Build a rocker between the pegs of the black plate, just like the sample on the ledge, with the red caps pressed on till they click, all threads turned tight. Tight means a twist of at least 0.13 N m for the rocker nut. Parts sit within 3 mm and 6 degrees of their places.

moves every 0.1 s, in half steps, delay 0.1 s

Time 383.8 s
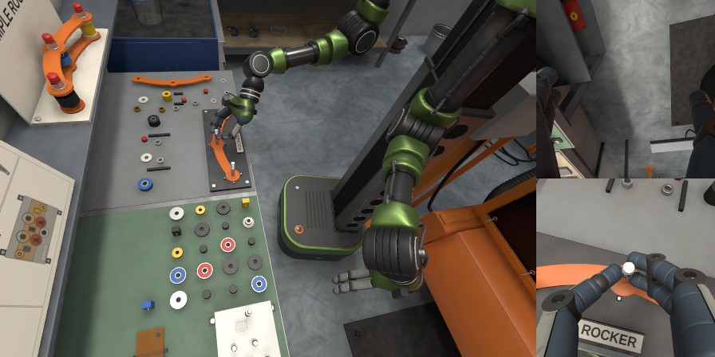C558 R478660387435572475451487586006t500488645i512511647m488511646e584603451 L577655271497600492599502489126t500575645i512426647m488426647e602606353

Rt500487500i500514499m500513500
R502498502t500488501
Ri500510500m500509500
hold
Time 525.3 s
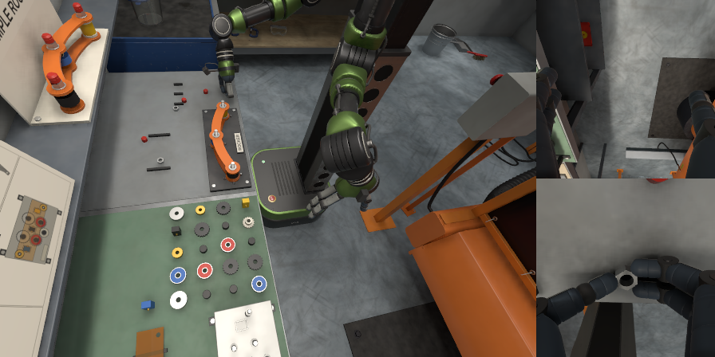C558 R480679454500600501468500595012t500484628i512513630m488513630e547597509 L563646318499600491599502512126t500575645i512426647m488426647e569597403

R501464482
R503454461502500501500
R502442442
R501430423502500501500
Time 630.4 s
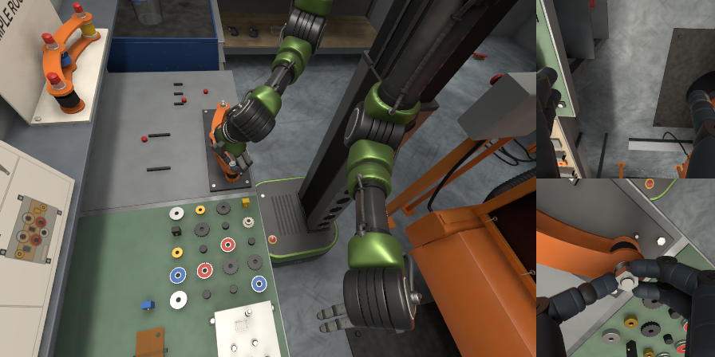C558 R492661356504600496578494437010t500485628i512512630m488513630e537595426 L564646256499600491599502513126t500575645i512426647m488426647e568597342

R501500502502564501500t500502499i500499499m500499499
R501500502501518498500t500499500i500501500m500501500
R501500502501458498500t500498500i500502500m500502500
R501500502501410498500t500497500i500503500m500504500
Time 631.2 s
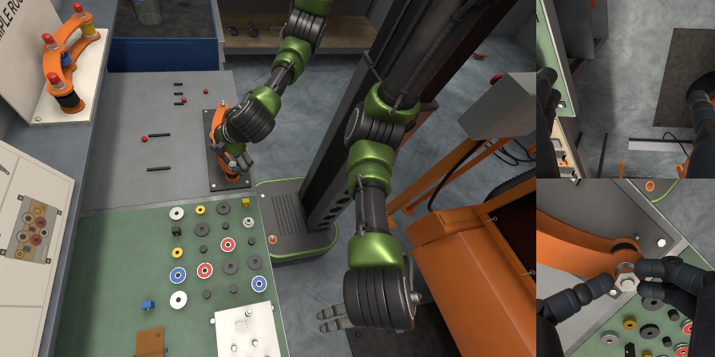C558 R492661356506600498589494454020t500480629i512517630m488518630e538595428 L564646256499600491599502513126t500575645i512426647m488426647e568597342

R502498501498372501500
R502498501498372501500i500500501
R502498501498374501500t500502500i500497500m500499500
R502498501496382501500t500503501m500497501
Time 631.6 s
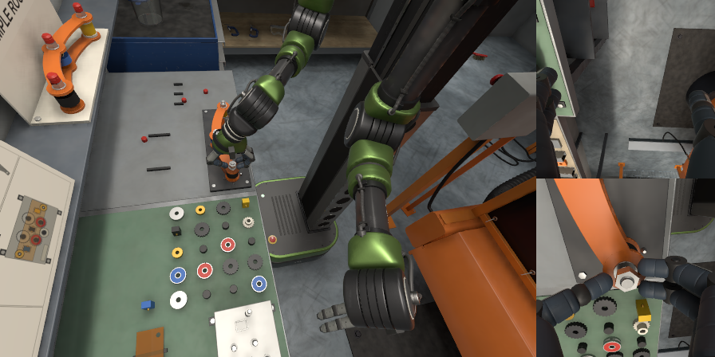C558 R492661356506600502597494522022t500480629i512519630m488519630e542597438 L564646256499600491599502513126t500575645i512426647m488426647e568597342

R500498500496422501500t500504501i500495500m500496501
R499498502498474501500t500505500i500496500m500495500
R499498502498536499500t500501499i500499499m500499499
R501500502500582500500t500502498i500498499m500499499
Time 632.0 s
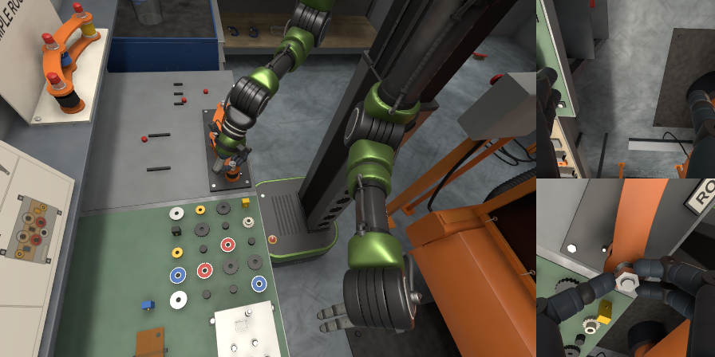C558 R492661356503600504566495575014t500484630i512515631m488515631e543597442 L564646256499600491599502513126t500575645i512426647m488426647e568597342

R501500502500612500500t500503497i500497498m500498498
R501500502499624502500t500504498
R501498502499628502500t500504498m500498499
R501498502499628502500t500505498
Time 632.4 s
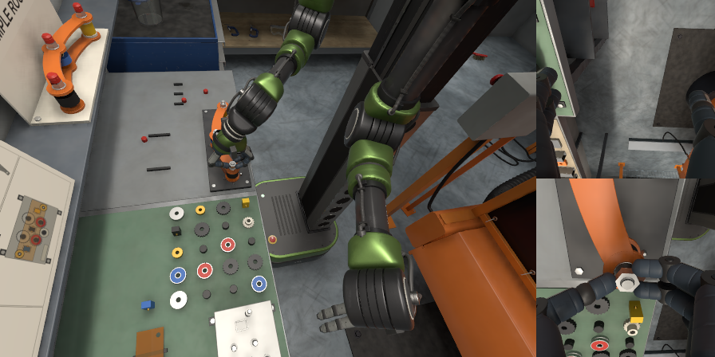C558 R492662356506600501597494525013t500484628i512514630m488514629e541597438 L564646256499600491599502513126t500575645i512426647m488426647e568597342

R501498502502628501500t500505497i500496498m500498499
R503498503502628501500
R503498503502628501500t500505497i500495498m500497499
R503498503502624501500t500505498i500496498
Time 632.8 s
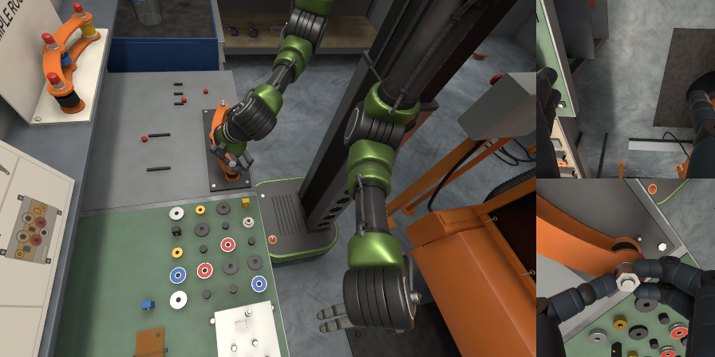C558 R492662356504600496585494448012t500485628i512514630m488513629e538595428 L564646256499600491599502513126t500575645i512426647m488426647e568597342

R503496503502586499500t500502500i500498500m500499500
R503496503502536499500t500499500i500501500m500501500
R501498502501470498500t500498500i500502500m500503500
R502498501501418498500t500497500i500503500m500504500
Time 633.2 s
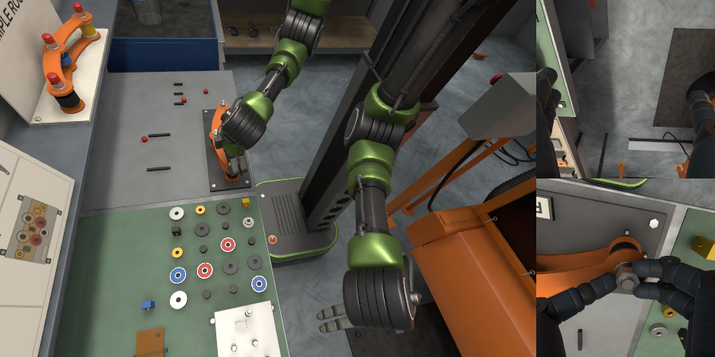C558 R492662356501600495544495410013t500484629i512515630m488513629e534593421 L564647256499600491599502513126t500575645i512426647m488426647e568597342

R502498501500386500500
R501498502500376500500
R501500502500374500500t500499500i500502500m500502501
R499500502500372500500t500499500m500502501
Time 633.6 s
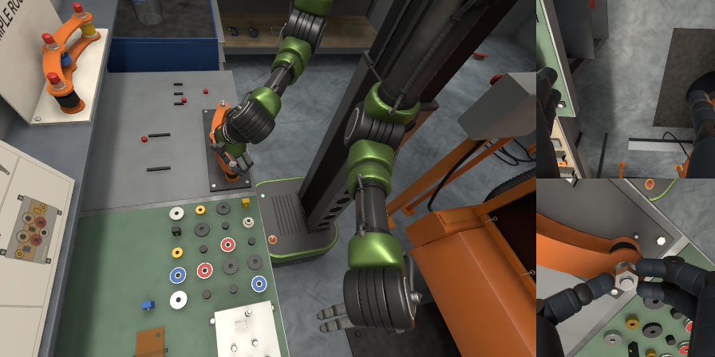C558 R492661356505600497587494451019t500481629i512517630m488517629e538595428 L564646256499600491599502513126t500575645i512426647m488426647e568597342

R499500502498372501500
R502498501498372501500t500501500i500499500m500500501
R502498501496374501500m500499500
R502498501496378501500
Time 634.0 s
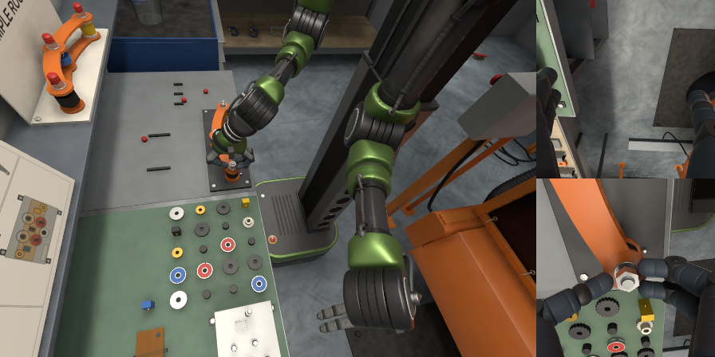C558 R492662356506600502598494519021t500480629i512519631m488518630e541597438 L564647256499600491599502513126t500575645i512426647m488426647e568597342

R500498500496414501500t500504501i500495500m500495500
R500498500498462501500
R501498502498524499500t500500501i500498500m500498500
R503500505500574500500t500501498i500500499m500500499
